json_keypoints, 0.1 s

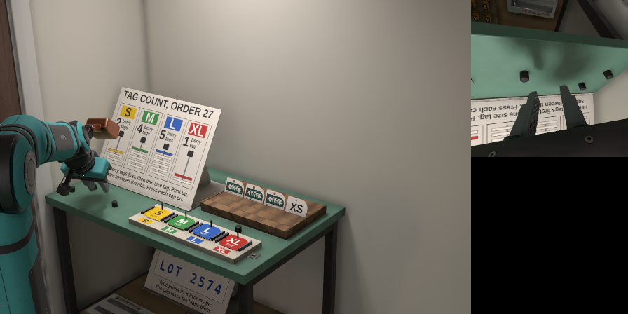R 447 422 60, 50 37 -78, -57 82 3, 30. Camera -355 -1072 786, 60 71 -37, 76 -65 -2
{"arm": {"points": [387.2, 377.4, 153.9, 461.3, 401.2, 59.2, 432.8, 442.5, 60.5]}}

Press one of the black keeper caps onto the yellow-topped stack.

{"arm": {"points": [369.0, 443.8, 135.5, 453.6, 481.0, 55.0, 421.7, 519.9, 55.2]}}
